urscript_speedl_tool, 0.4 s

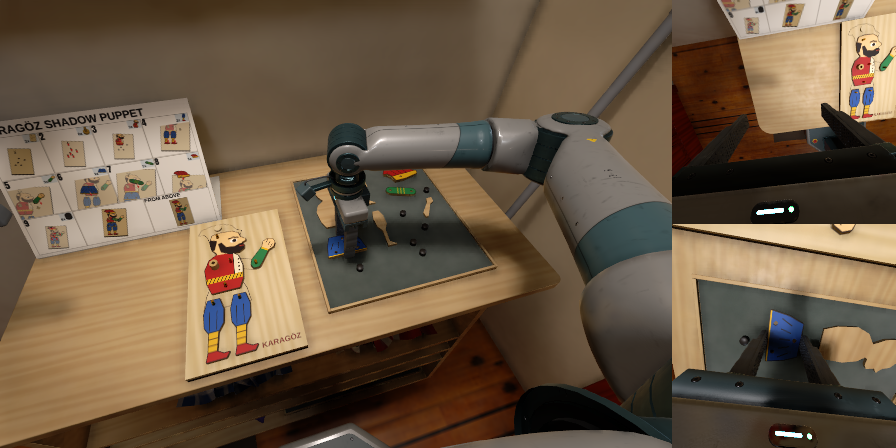R 22 575 446, 0 100 0, -28 0 96, 57. L -523 308 265, 0 100 0, 96 0 28, 128. Base. Head -16 49. Camera 603, 0 75 66, 100 0 0

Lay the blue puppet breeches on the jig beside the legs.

speedl(in_tool([0.003, 0.000, -0.095, 0.00, 0.00, 0.00]), a=5) # right
rq_move(162) # right
speedl(in_tool([0.000, 0.000, 0.000, 0.00, 0.00, 0.00]), a=5) # left
rq_move(0) # left
set_base([0.000, 0.000, 0.000])
set_head([0.00, 0.00])
